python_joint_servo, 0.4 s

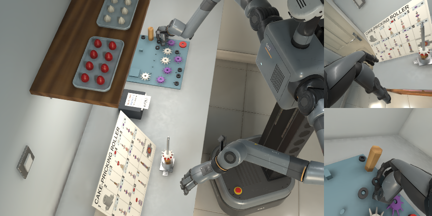R joints 17 89 -74 90 31 -42 151, 408 -645 806, 23 5 -97, -3 -100 -6, 8, tips 17 28 107, 25 62 108, 6 44 73, -13 40 65. L joints 21 92 -35 131 50 -54 61, 530 301 1049, 1 0 -100, -100 0 -1, 96, tips 17 13 122, 29 -106 123, 6 -107 125, -18 -107 121. Torso joints 738. Base. Camera 841 836 2437, -16 -53 -83, -96 28 1
right.servo_j([0.300, 1.558, -1.291, 1.570, 0.538, -0.727, 2.633])
right.gripper.move(0.008)
right.move_thumb(0.017, 0.028, 0.107)
right.move_index(0.025, 0.062, 0.108)
right.move_middle(0.006, 0.044, 0.073)
right.move_ring(-0.013, 0.040, 0.065)
left.servo_j([0.373, 1.614, -0.613, 2.286, 0.865, -0.944, 1.067])
left.gripper.move(0.096)
left.move_thumb(0.017, 0.013, 0.122)
left.move_index(0.029, -0.106, 0.123)
left.move_middle(0.006, -0.107, 0.125)
left.move_ring(-0.018, -0.107, 0.121)
torso.move(0.738)
base.move(0.000, 0.000, 0.000)

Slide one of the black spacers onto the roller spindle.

right.servo_j([0.303, 1.596, -1.282, 1.615, 0.557, -0.737, 2.625])
right.gripper.move(0.000)
right.move_thumb(0.018, 0.032, 0.106)
right.move_index(0.025, 0.057, 0.108)
right.move_middle(0.006, 0.044, 0.068)
right.move_ring(-0.013, 0.040, 0.061)
left.servo_j([0.371, 1.617, -0.612, 2.287, 0.866, -0.942, 1.068])
